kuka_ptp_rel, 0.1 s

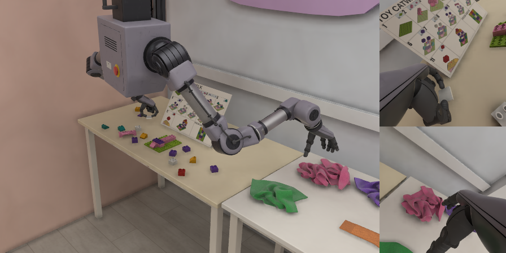R joints 23 23 87 24 -73 -1, 592 -424 195, 0 0 -100, 100 0 0, 96, tips 15 -12 123, 26 105 124, 5 106 125, -16 106 122, -40 102 103. L joints -19 56 75 94 -35 -54, 329 602 23, 0 1 -100, -95 31 0, 15, tips 15 -25 109, 23 -65 110, 5 -45 63, -12 -43 55, -28 -39 51. Torso joints 528. Base. Camera -551 -1328 910, 47 78 -41, 86 -51 1

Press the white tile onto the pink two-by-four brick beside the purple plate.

L: PTP_REL {A1 -4.27, A2 0.60, A3 5.69, A4 -5.90, A5 2.95, A6 6.85}
L: GRIP(0.3)
